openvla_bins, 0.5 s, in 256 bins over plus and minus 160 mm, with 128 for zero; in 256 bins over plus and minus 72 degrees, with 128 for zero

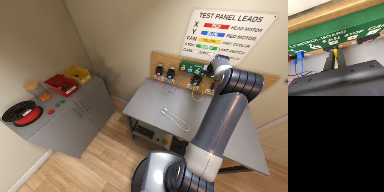R 497 -170 777, 23 14 96, 92 30 -27, 12. Base. Camera 1537, 0 -66 -75

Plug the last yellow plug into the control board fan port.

132 122 136 128 128 128 0 128 128 128
